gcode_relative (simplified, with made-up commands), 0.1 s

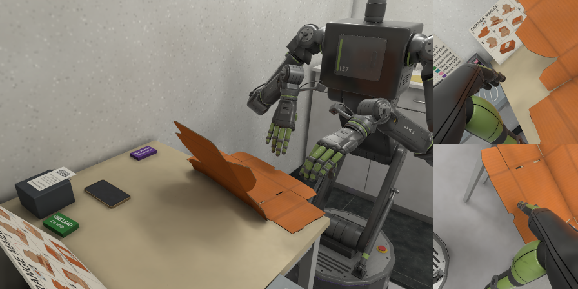R 335 -111 881, -29 -8 -95, 91 28 -31, 96, tips 14 -8 124, 22 141 101, 4 149 106, -16 135 107, -39 125 83. L 579 125 938, 37 -9 -92, -90 22 -38, 96, tips 15 12 123, 21 -106 124, 4 -106 125, -13 -107 122, -27 -103 103. Base. Camera 1305 448 1402, -65 -62 -44, -68 73 -2

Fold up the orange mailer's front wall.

T1 G91 G1 X3.7 Y-11.2 Z-2.2 A0.1 B-1.7 C-1.5 S96.0
T1 M100 (thumb) 0.3 0.3 1.3
T1 M100 (index) -0.5 -3.3 3.2
T1 M100 (middle) -0.1 -5.6 4.3
T1 M100 (ring) 1.0 -8.0 5.0
T1 M100 (little) 1.5 -2.7 3.3
T2 G91 G1 X6.0 Y-3.8 Z-6.1 A0.6 B2.9 C0.3 S96.0
T2 M100 (thumb) 0.0 -3.1 0.3
T2 M100 (index) 0.0 1.5 0.5
T2 M100 (middle) 0.0 2.1 0.0
T2 M100 (ring) 0.2 2.3 0.1
T2 M100 (little) -0.3 2.5 1.3
